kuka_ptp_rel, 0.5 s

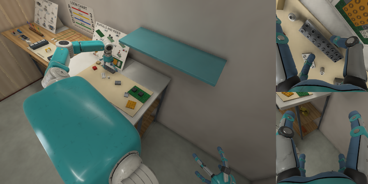R joints -11 43 53 126 107 -94 85, 302 -428 229, 57 65 -50, 50 -76 -42, 126, tips 0 -73 123, 72 0 123, 0 72 123, -72 0 123. L joints 52 73 -56 80 -100 83 26, 487 510 51, -1 11 -99, 99 14 1, 51, tips 0 32 123, 96 0 109, 0 -32 123, -96 0 108. Torso joints 404. Base. Camera -31 -290 827, 49 41 -76, 70 -71 7

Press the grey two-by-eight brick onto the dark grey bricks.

L: PTP_REL {A1 -0.77, A2 -1.51, A3 -0.61, A4 -1.69, A5 -0.55, A6 -1.30, A7 -1.00}
L: GRIP(33.9)
L: SET_thumb({thumb_x 0.0, thumb_y -6.4, thumb_z 0.0})
L: SET_middle({middle_x 0.0, middle_y 3.2, middle_z 0.0})
